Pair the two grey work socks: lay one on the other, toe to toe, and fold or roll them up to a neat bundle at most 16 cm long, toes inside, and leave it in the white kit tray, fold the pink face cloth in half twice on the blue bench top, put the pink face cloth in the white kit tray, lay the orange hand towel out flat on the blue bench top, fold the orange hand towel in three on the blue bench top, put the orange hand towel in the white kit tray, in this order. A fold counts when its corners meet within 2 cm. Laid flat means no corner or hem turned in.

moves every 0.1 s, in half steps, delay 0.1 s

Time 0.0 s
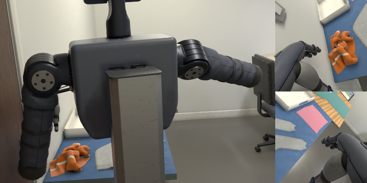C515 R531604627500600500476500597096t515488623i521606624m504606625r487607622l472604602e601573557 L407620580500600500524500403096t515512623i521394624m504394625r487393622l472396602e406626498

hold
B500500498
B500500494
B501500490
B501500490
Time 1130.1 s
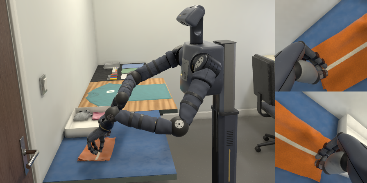C515 R447677681505600499401505513000t515540625i521553626m504553625r487551621l472555609e488616757 L441677630506599509599495487000t515462625i521449626m504449626r487448622l472444609e539641607

R500518500t500507497i500496498m500499499 L500518500t501495498i500503499m500502499l500503500
R500518500t501511497i500494498m500498499 L500518500t501491497i499505498m500502498
R500518500t500506499i500496499m500499500 L500518500t501495498i500504498m500501499
R502514501 L500514500i500503499
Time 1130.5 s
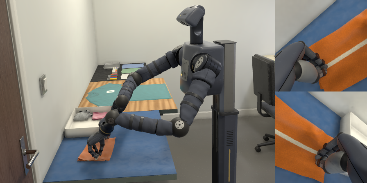C515 R447681681505600499401505513000t515544624i522553626m504552625r487551621l472553609e489618757 L441681630506599510599495487000t515459624i521449625m504450625r487449622l472447609e539642608

Lt501496499
R500500500
Li499503499
hold
R500500500
R500502500 L502502501
R500506500 L502504501
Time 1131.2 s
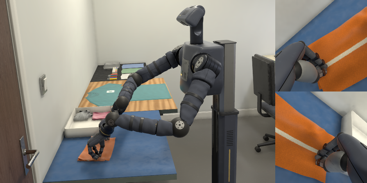C515 R448682681505600499401505513000t515543625i522553626m504552625r487551621l472553609e490619757 L441682630506599510599495487000t515459624i521449626m504450625r487449622l472447609e540642608

R503508499t501505498m500499499r500496500l500496500
R503506499t501509497i499494498m500498499 L499502502i500505499m500502500r500504500l500502500
R500506500 L499502502t501492497i500507497m500503499l500504500
R500506500 L500502500m500502499
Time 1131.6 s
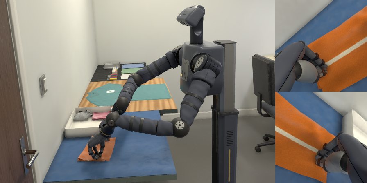C515 R448683681505600499401505513000t515544624i521553626m504552625r487548621l472550609e490619756 L441682630506599510599495487000t515459624i521449626m504451625r487450622l472448609e540643608

hold
hold
Lm500501500
hold
R503506502501500498500 L505502499500498500500
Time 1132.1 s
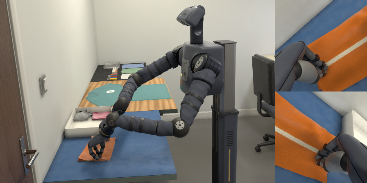C515 R448683681504600499401504513000t514544624i521552626m504552625r487547621l472549609e490619756 L441682630506599510599495487000t514460624i522453625m504452625r487453622l472451609e540643608

R509506501501496498500 L517502498501494498500
R516506500501492498500 L529504498501490498500
R521506500501490498500 L536504498500490500500
R522508501501490498500 L537504496498492499500
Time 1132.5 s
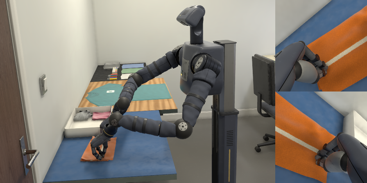C515 R450683681505600500400505508000t514544624i521552626m504552625r487547621l472549609e490619758 L446683630505599510600495493000t514460624i522453625m504452625r487453622l472451609e545645606

R522508501501492498500 L536504498499492497500
R523506500501492498500 L536504498501492498500
R525508501501492498500 L536504498501492498500
R525508501501494498500 L535504500501494498500
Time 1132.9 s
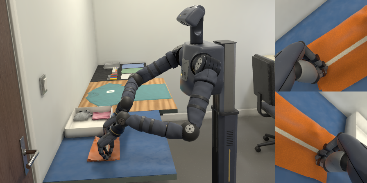C515 R455683681505600500400505502000t514544624i521552626m504552625r487547621l472549609e490620760 L454683629506599510600495499000t514460624i522453625m504452624r487453622l472451609e552647604

R525506501499494497500 L533504499500494500500
R521506500499494497500 L529504498500494500500
R512506500 L517504498
hold
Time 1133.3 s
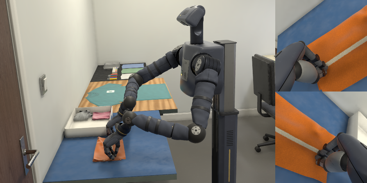C515 R459683681505600500400505498000t514544624i521552626m504552625r487547621l472549609e491621761 L460683629505599510600495503000t514460624i522453625m504452625r487453622l472451609e558648603

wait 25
R502508501 L500506500
L500508500
R504510500
L500510500
hold
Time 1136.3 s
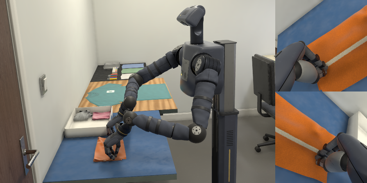C515 R459683681505600500400505498000t514544624i521552626m504552625r487547621l472549609e491621761 L460683629504599510600495503000t514460624i522453625m504452624r487453622l472451609e558648603

R502510501
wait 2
B499500500
B490500500
B475500500
B461500500
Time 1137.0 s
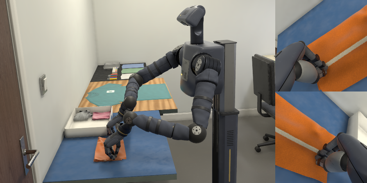C515 R460683681505600499400505498000t514544624i521552626m504552625r487547621l472549609e496620762 L462683629505599510600495503000t514460624i522453625m504453624r488454621l472451609e562648604

B451500500
B447500500
B450500500
B460500500
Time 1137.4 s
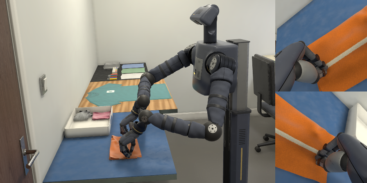C515 R483683685505600500400505498000t514544624i521552626m504552625r487547621l472549609e517621765 L484683633504599510600495502000t514460624i522453625m504453624r488453622l472451609e584648607

B473500500
B488500500
hold
Ri499494498
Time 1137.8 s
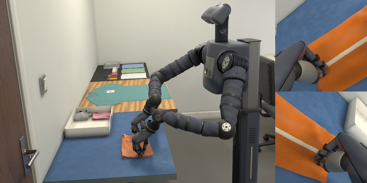C515 R493683686505600500400505498000t514544624i521552626m504551625r487547621l472549609e524621766 L494683634504599510600495503000t514460624i522453625m504453624r488453622l472451609e592648608

hold
hold
Ri500495498
hold
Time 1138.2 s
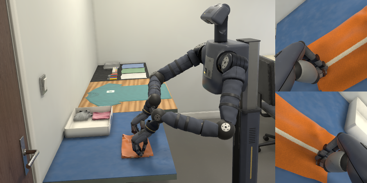C515 R493683686506600500400505498000t514543625i521551626m504551624r487547621l472549609e524621766 L494683634505599510600495503000t514460624i522453625m504453624r488454621l472451609e591648608

hold
hold
R500502500500500500500 L499502502
R509504512 L509504512
R519506523 L521504524
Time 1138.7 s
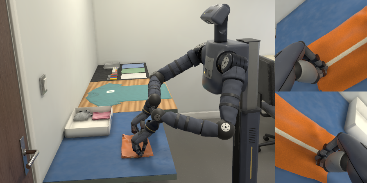C515 R493683686505600500400505498000t514544624i521552626m504551625r487547621l472549609e524621768 L494683635505599510600495503000t514460624i522453625m504453624r488453622l472451609e592649608

R527506532 L528504531
R531508534 L529504533
R531508534 L529504533
R529508533 L527504532
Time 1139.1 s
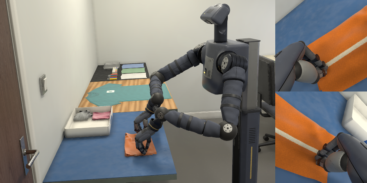C515 R498683692505600499400505498000t514544624i521551626m504551625r487547621l472549609e526622775 L500683641505599510600495503000t514460624i522453625m504453624r487453622l472451609e596651609

R529508533 L527502532
R531508534 L529502533
R531508534 L529502533
R531508534 L527502532
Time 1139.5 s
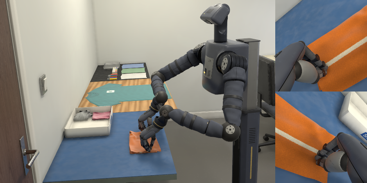C515 R504683699505600499400505498000t514544624i521552626m504551625r487547621l472549609e528623782 L506683648505599510600495503000t514460624i522453625m504453624r487453622l472451609e600653611

R531508534 L527502532
R531508534 L527502532
R529506533503500499500 L527502532
R529506533 L527502532
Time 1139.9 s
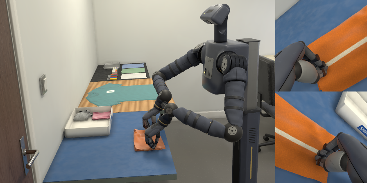C515 R511683706505600499400505498000t514544624i521551626m504551625r487547621l472549609e530624788 L512683654505599510600495503000t514460624i522453625m504453624r487453622l472451609e603655613

R531506534 L526502531
R530506536 L527502530
R529508533 L527502530
R527508530 L525500529
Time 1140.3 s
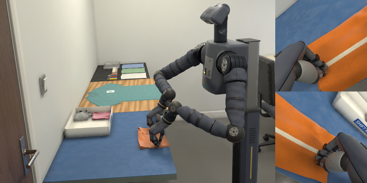C515 R517683713504600500400504498000t514544624i521552626m504551625r487547621l472549609e533624795 L518683661505599510600495503000t514460624i522453625m504453624r487453622l472451609e606656616

R518506520 L515500518
hold
hold
hold
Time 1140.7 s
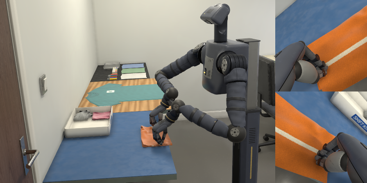C515 R520683716505600500400505498000t514544624i521551626m504551625r487547621l472549609e534624797 L521683664505599510600495502000t514460624i522453625m504452624r487453622l472451609e607657617

hold
hold
hold
hold
L500502500
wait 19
R503508502 L502504501
R505506503 L504504500
R508506502 L506504501
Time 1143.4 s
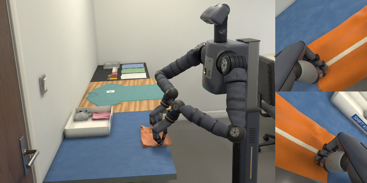C515 R520683716504600500400504498000t514544624i521551626m504551625r487547621l472549609e534624797 L521683664505599510600495502000t514460624i522452625m504453624r487453622l472451609e608657617

R508508502 L506506501
hold
L503504499
hold
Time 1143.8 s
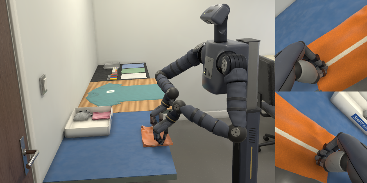C515 R520683716504600500400504498000t514544624i521551626m504551625r487547621l472549609e534625797 L522683664505599510600495502000t514460624i522452625m504453624r487453622l472451609e608657617

hold
R503492502 L500488500
R502476501501498498500 L500474500
R498464499501498498500 L498464499
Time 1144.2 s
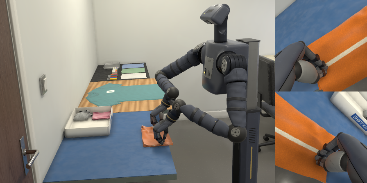C515 R521682716505600500400505498000t514544624i521551626m504552625r487547621l472549609e534624797 L522681664505599510600495502000t514460624i522452625m504452625r487453622l472451609e608657617

R500464500 L500464500
R502478501 L500478500
R500494500t502507497r500504500l500502500 Lt502491498i499502499r500496500l500498500
Rl500504500 Ll500496500
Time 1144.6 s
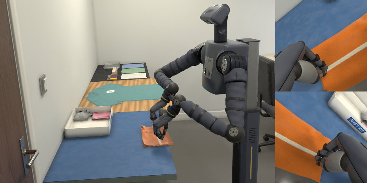C515 R521676716506600501400506497000t514544624i521551626m504552625r487548621l472549609e533622797 L522676664505599510600495502000t514460624i522452625m504452625r487452622l472451609e605657617

Lt502492498i499502499m500499500
Rt502503499i499497499m500499500 L500500500t501497499i500499500m500498500
Lm500499500 B494500500
Ri500497499 B481500500
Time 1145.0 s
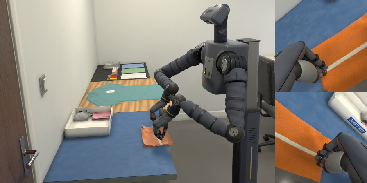C515 R521676716506600501400506497000t514543624i521552626m504552625r487551621l472553609e534622797 L522676664505599510600494502000t514460624i521451625m504450625r487449622l472447609e606657617

Ri500497499 Lt501496499 B466500500
B454500500
Rt501503499 B450500500
B453500500
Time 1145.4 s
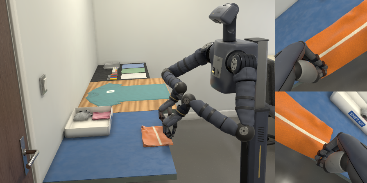C515 R540676719506600501400506497000t514543624i522552626m504551625r487551621l472553609e552622800 L541675667505599510600495502000t514460624i521451625m504450625r487449622l472447609e624657620

B462500500
L494502499501500498500 B476500500
Ri500498499 Lt501497499
hold
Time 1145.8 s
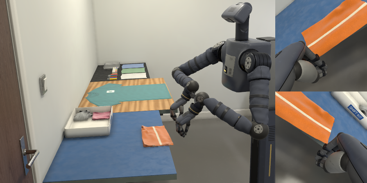C515 R552675721505600501400505497000t514543624i522552626m504551625r487551621l472553609e563622801 L553675669505599511600495502000t514460624i521451625m504450625r487449622l472447609e635657621

hold
hold
Lt501496498
hold
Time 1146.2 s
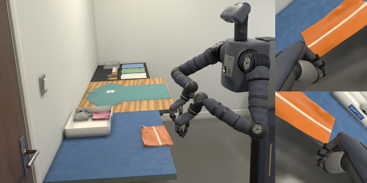C515 R551676721506600501400506497000t514543624i522552626m504551625r487551621l472553609e563622801 L552675669505599511600494502000t514460624i521451625m504450625r487449622l472447609e635657621

hold
hold
Li501499500
hold
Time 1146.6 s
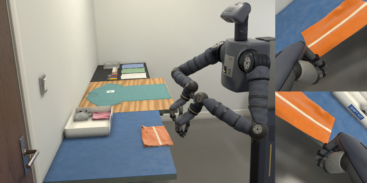C515 R550676720506600501400506497000t514543624i522552626m504551625r487551621l472553609e563622801 L552675669506599511600494502000t514460624i521451625m504450625r487449622l472447609e635657621

R502496501 L500496500
R500486500e500486500 L500486500i500498500e500486500
R498470499e500470500 L500470500t500496499e502468501
R500456500e500458500 L500458500e500458500
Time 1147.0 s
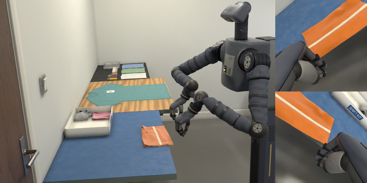C515 R550672720506600501400506497000t514543624i522552626m504551625r487551621l472553609e563619801 L552672669506599511600494502000t514460624i522451625m504450625r487449622l472447609e635653621

R502450501e498456499 L502450501e496458500
R500452500e498456499 L502450501e496460500
R498458499e498460499 L500456500e498460499
R500462500e500462500 L498462499e500460500
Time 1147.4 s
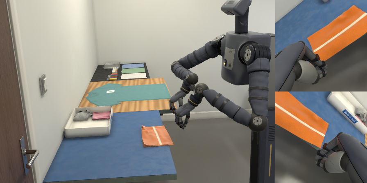C515 R550662720506600501400506497000t514543624i522552626m504551625r487551621l472553609e562609801 L552661669505599511600494502000t513460624i521451625m504450625r487449622l472447609e634644621

R500468500e502462501 L498468499e504460500
R500480500e503472499 L500482500e507468500
Le504488500
hold
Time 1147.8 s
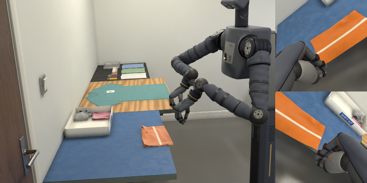C515 R550657720506600501400506497000t514543624i522552626m504551625r487551621l472553609e563604801 L552657669505599511600494502000t513460624i521451625m504450625r487449622l472447609e635638621

Lt501497499
hold
R502500501
Le494490483
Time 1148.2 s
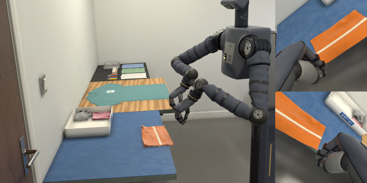C515 R550657721506600501400506497000t514543624i522552626m504551625r487551621l472553609e563604801 L552657669506599511600494502000t514460624i521451625m504450625r487449622l472447609e635638621

Le481474457
Le473462443
Le472458442
Le470456448
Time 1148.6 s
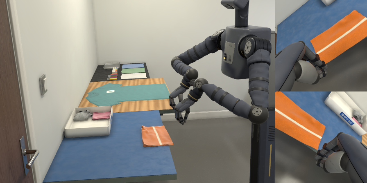C515 R550657720506600501400506497000t514543624i522552626m504551625r487551621l472553609e563604802 L552657669505599511600494503000t514460624i521451625m504450625r487449622l472447609e630631610

R500500500499500502500t501502499i500498500m500500499 Li501496501e473458454
R502502501499500509500t501496500i500504501m500505501r500505501l500505501 L503502499499500509500t500502500i501490503m500495501r500495500l500495500
R502506501499500518500t500486500i501513501m500514501r500512501l499511501 L501508498499500518500t500512500i501484502m500489501r500486501l499488501e523492484
R503510499500500528500t500479500i500519500m500518501r500516501l500519500 L504514498498500527500t500519500i501477500m500479501r500482500l500484500
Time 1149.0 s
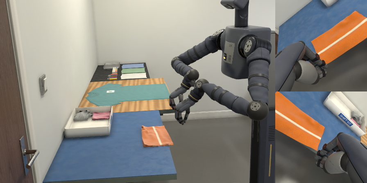C515 R550658721499600500400499497002t514539624i522555626m504556626r487556622l472558610e563605801 L552658669499599510600501502003t514463624i522444627m504446625r487444622l472442610e629626604

R503514499500500535500t500482500i500517500m500515500r501511499l500515499 L503516495496498535500i500483499m500483500r500488500
R504516500499500537500i499510499r501509499 L503518495497498537500r500491499l501493499
R504516500499500537500r500506500l501504499e509524484 L503518495497500537500t501503500i499497499l501494500
R503518499498500538500e507524481 L503520495496500539500
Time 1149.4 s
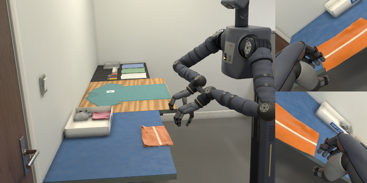C515 R550661721472596500404472497035t514522624i522572626m504571626r488570621l472573609e566610798 L551661667472596507596528503035t514479624i522427626m504429626r487430622l472429609e642627603

R500518500498500538500e509526480 L501522494496498539500l500497500
R502520501498500538500t501501501i499499500r500501500e512526479 L500524496497498537500
R502524501498502538500e525536485 L500526496497498537500t501499501i499501500
R500526500498500538500e542548492 L499528495497498540500
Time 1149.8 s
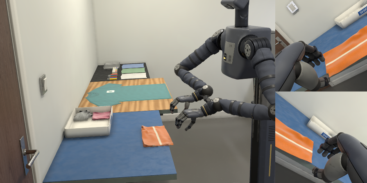C515 R549665720445584499416445498035t515522625i521572626m504571626r487572622l473574609e569617794 L550666666446584504584554503035t515479624i521428625m504429626r487428621l472426609e655630609

R502528501499500537500e550552497 L499532495496498539500e550524550
R500532500498500538500e554552495 L499536495496496539500e523518536
R498534499498500538500e558548492 L497538494497496537500e498514524
R497536501498500538500e557546489 L494540494497498537500
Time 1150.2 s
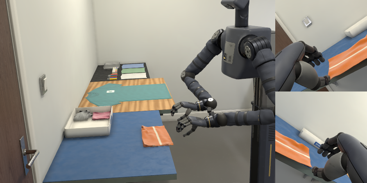C515 R548671721424565498435424499034t515523625i521571626m504571626r487572622l473574609e581628793 L549673665424565501565576502034t515478625i521429625m504429626r487428621l472426609e661635617

R497536501498500538500e557542482 L491538495497498540500
R500536500499500537500e558540476 L493538496498498538500e448518518
R500534500500500535500e556536472 L495536497498498536500
R499530502499498530500e547530472 L495530497498498531500
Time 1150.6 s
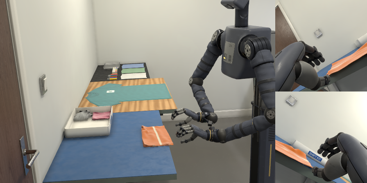C515 R547678721409541498459409499034t515523625i521571626m504571626r487572622l473574609e594637788 L547681663409541498541591501034t515478625i521429625m504429626r487428621l472426609e651639622

R499522502499498522500e534520474 L495524497499500522500
R500510500500500512500e519512483 L497514498498500511500
R500502500
R500500500
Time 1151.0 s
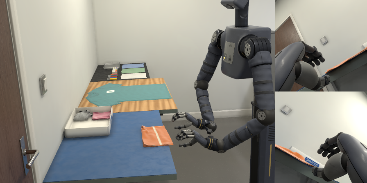C515 R547681721405531498469405499034t515523625i521571626m504571626r487572622l473574609e598640784 L546684663405531498531595501034t515478625i521429625m504429626r487428621l472426609e646641626

hold
hold
hold
L487502499t500496499i500501500m500501499r500502500l500502500
L475502499t500492498i500503499m500502499
